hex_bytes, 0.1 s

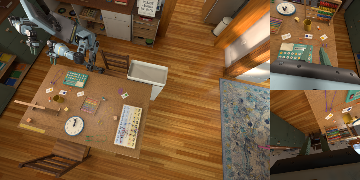R -1114 1100 839, -25 71 -66, 94 0 -35, 32. L -864 1100 705, -24 71 -66, -94 0 34, 32. Base. Camera 1417, 3 94 34, 100 -4 0

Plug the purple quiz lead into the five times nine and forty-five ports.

800800800800800800B66800800800800800800B6581F7EE809
